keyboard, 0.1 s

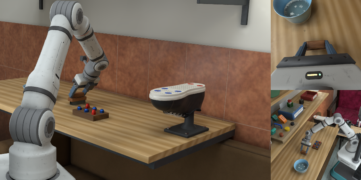R -245 428 1864, -46 76 46, 71 0 70, 63. Base. Camera 478, 1 21 98, 100 -4 0

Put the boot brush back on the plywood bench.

> x10
